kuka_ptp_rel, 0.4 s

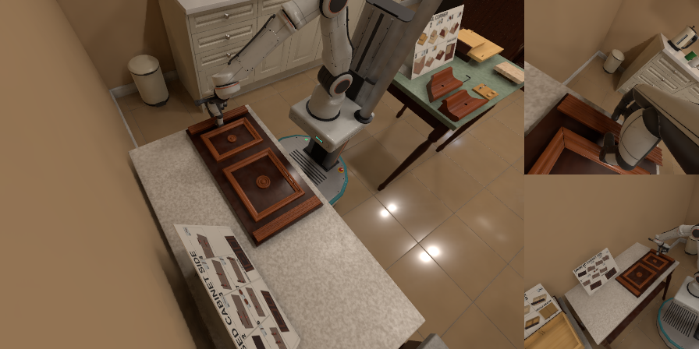R joints 18 17 113 -55 60 92, 523 -249 36, 3 13 -99, -17 -98 -13, 18, tips 24 39 155, 24 91 156, 9 63 89, -14 61 79, -32 60 72. Torso joints 455. Base. Camera 907 449 873, -38 -35 -86, -76 64 7

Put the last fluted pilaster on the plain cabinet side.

PTP_REL {A1 0.50, A2 0.29, A3 0.38, A4 0.23, A5 -1.70, A6 0.35}
GRIP(2.5)
